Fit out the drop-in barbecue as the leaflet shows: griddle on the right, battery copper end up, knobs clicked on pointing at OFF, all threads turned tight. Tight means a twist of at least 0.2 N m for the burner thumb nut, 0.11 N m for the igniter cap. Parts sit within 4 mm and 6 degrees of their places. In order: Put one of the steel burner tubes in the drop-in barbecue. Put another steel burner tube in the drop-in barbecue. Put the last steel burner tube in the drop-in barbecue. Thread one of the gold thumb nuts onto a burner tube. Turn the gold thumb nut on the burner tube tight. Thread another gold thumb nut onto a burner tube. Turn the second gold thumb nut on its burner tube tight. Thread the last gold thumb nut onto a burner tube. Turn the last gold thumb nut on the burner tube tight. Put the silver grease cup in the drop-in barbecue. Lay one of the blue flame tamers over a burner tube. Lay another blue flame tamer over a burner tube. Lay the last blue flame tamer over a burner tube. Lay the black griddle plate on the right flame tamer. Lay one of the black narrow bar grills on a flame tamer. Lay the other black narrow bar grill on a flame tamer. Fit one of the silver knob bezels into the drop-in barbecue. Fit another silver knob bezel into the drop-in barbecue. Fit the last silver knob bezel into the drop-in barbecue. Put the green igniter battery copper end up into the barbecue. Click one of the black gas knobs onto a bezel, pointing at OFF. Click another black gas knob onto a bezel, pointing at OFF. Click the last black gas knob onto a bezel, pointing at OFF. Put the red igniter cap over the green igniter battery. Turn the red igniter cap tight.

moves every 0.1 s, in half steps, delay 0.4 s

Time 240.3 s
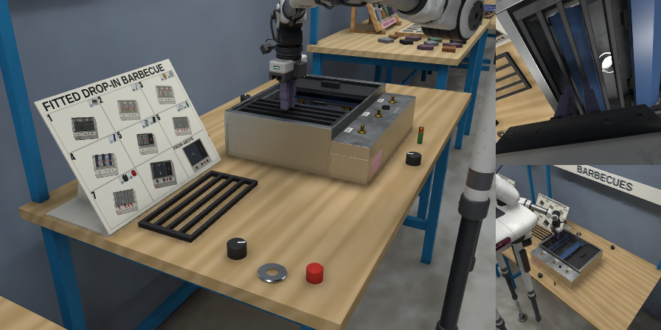C525 R522603555499600500568501574020e541516471

R430510422498572500500
R430526424500570500500
R434542428500566500500
R436550428498564502500
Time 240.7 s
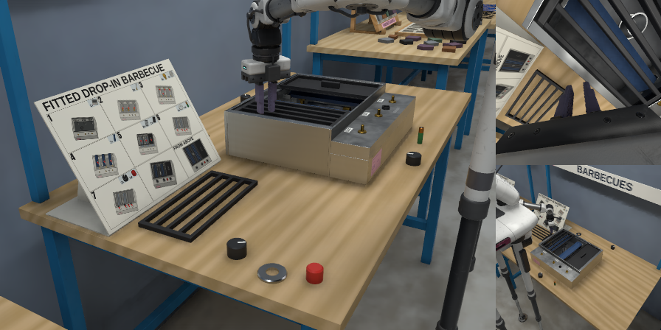C525 R507601539500600500595500531020e549520461

R438554432498562502500
R442554438500558500500
R459552453500544500500
R475544473498528502500
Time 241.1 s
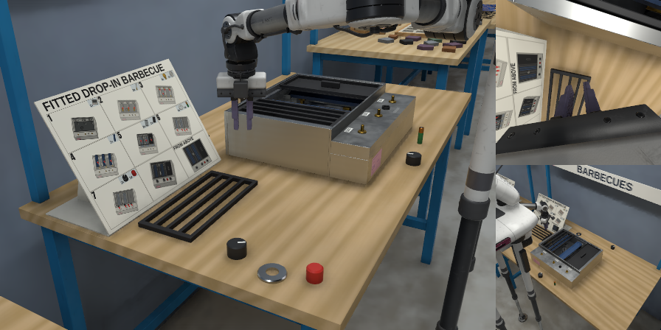C525 R495607525500600500599500489020e551526458

R490526488498512502500
R496508498
R498502500500500500500
R500500500
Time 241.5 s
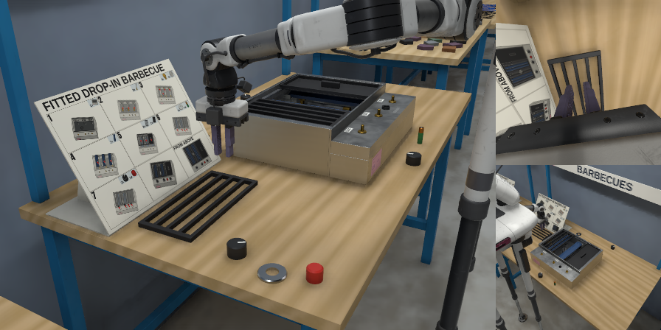C525 R484618513500600501589500454020e551534456

hold
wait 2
R487514480
R475528459
R464540441
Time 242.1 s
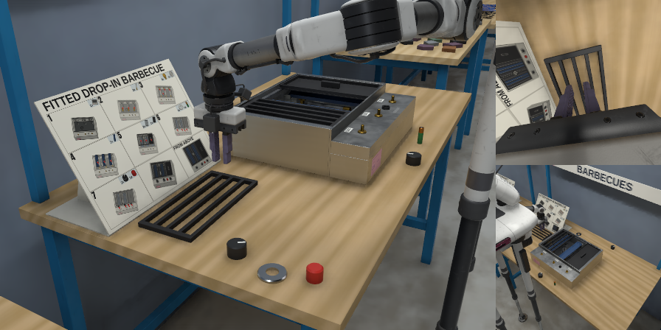C525 R483620512500600500587500451020e550536457

R460546433
R464552437
R471554449
R483550470500500500500
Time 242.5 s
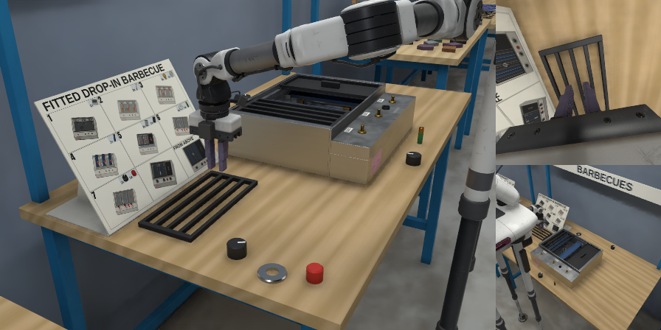C525 R479625505500600500587500451020e551539456

R494540490
R500522498
hold
hold
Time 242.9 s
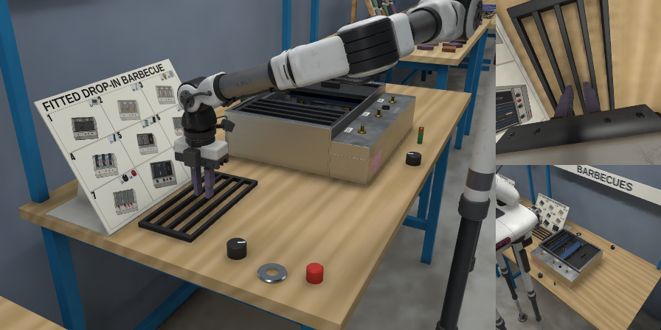C525 R473636494500600500587500451020e550547457

R500502500500500500480
hold
hold
hold
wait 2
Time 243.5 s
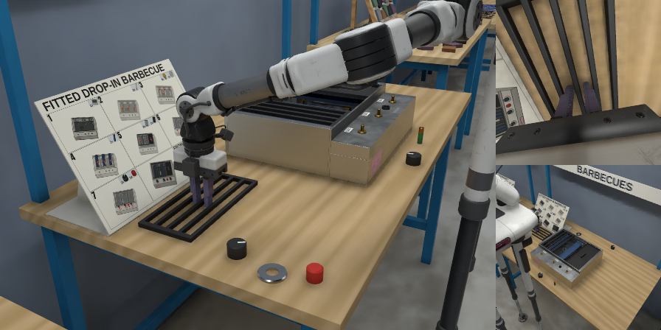C525 R473638494500600500587500451020e549548458

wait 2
R502478502
R506452506500496500500
R515418524500488502500
R529390541500480502500
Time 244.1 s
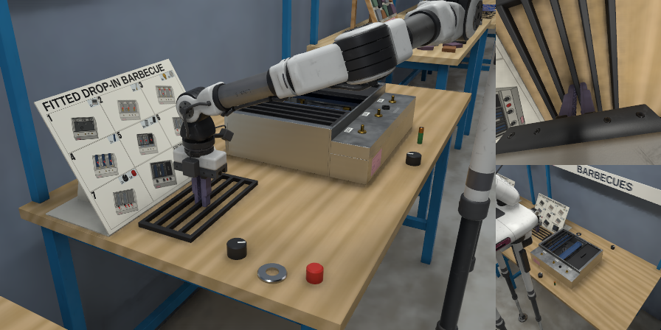C525 R472638494500600500587500451009e549548458

R537386555500478500500e514442490
R540394557500478500500e512448494
R542402557502476500500e514444496
R544404559502474500500e510440502
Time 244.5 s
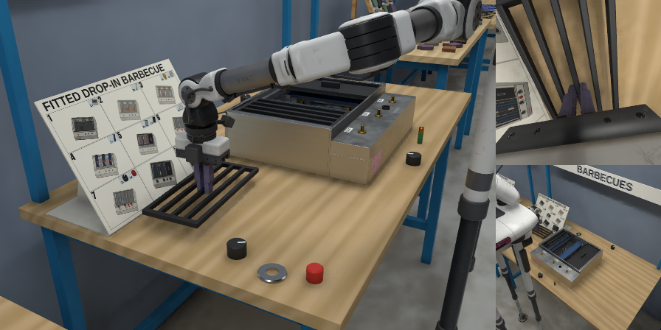C525 R476626499499600500591501459009e551540456

R552420569500470500500e504446508
R560444580500466500500e496454514
R566470590502464500500
R569484592502462500500
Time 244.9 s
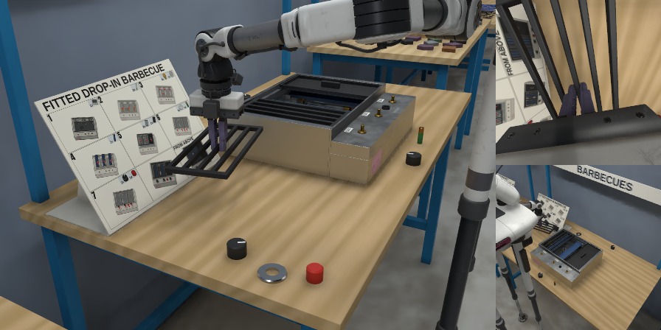C525 R485606510500600500597500477009e554528455

R571490594502462500500
R569490594500462500500
R569492594500462500500
R569492594502462500500
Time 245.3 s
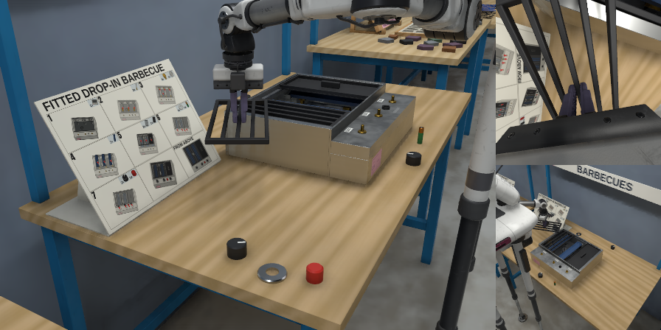C525 R496600526500600500600500501009e553522457

R570492592502462500500
R570490592502460500500
R571492594500460500500
R571492594500462498500
